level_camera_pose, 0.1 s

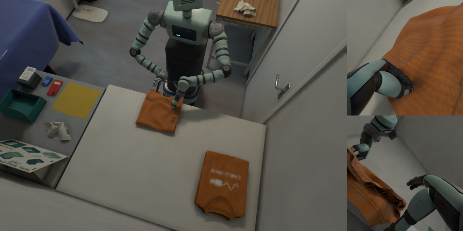R -128 1322 837, -31 14 -94, -5 -99 -13, 81, tips 13 -17 100, 18 95 101, 4 95 102. L 18 1295 674, 0 100 0, 50 1 87, 0, tips 13 -34 104, 17 -44 105, 4 -45 104. Base. Camera 1315, 1 91 42, 100 -1 0
R468830459469514406495401487081t500500500i500500500m500500500 L505824419500600500550501587000t500500500i500500500m500500500 B500500500

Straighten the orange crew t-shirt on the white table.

R467830457469513406495401488081 L505824419500600500550500587000i500499501m500498501
